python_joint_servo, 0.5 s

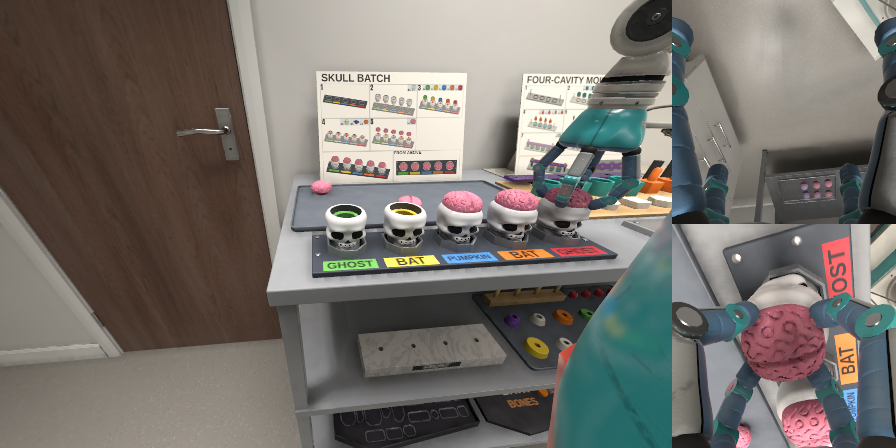R joints 30 139 -79 130 113 -37 -92, 150 -565 82, 0 0 -100, 10 99 0, 45, tips 0 -29 122, 30 0 123, 0 29 122, -29 0 123. L joints 91 88 -69 110 -69 99 -46, 395 371 265, 0 0 -100, 0 -100 0, 126, tips 0 73 123, 73 0 123, 0 -73 123, -73 0 123. Torso joints 474. Base. Head -41 29. Camera 144 -59 215, 66 -58 -48, -66 -75 0
right.servo_j([0.525, 2.428, -1.381, 2.271, 1.970, -0.653, -1.612])
right.gripper.move(0.045)
right.move_thumb(0.000, -0.029, 0.122)
right.move_index(0.030, 0.000, 0.123)
right.move_middle(0.000, 0.029, 0.122)
right.move_ring(-0.029, 0.000, 0.123)
left.servo_j([1.593, 1.542, -1.203, 1.917, -1.205, 1.720, -0.808])
left.gripper.move(0.126)
left.move_thumb(0.000, 0.073, 0.123)
left.move_index(0.073, 0.000, 0.123)
left.move_middle(0.000, -0.073, 0.123)
left.move_ring(-0.073, 0.000, 0.123)
torso.move(0.474)
base.move(0.000, 0.000, 0.000)
head.move(-0.722, 0.498)

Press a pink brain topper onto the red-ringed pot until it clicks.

right.servo_j([0.509, 2.393, -1.387, 2.259, 1.943, -0.631, -1.589])
right.gripper.move(0.030)
right.move_thumb(0.000, -0.017, 0.117)
right.move_index(0.010, 0.000, 0.116)
right.move_middle(0.000, 0.012, 0.115)
right.move_ring(-0.010, 0.000, 0.115)
left.servo_j([1.597, 1.534, -1.203, 1.914, -1.205, 1.724, -0.803])
